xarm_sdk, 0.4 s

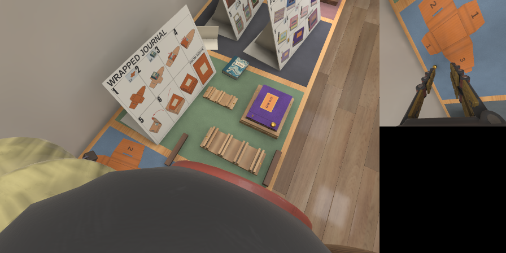R 766 152 121, 25 5 -97, -95 19 -24, 40. Base. Camera 414 44 747, 30 -34 -89, -79 -61 -3
arm.set_servo_cartesian([765.5, 152.5, 120.8, -166.3, 5.3, -99.8])
arm.set_gripper_position(258)
base.move(0.0, 0.0, 0.0)

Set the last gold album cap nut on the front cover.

arm.set_servo_cartesian([775.2, 156.7, 112.9, -169.2, 4.2, -100.1])
base.move(0.1, 0.1, 0.0)
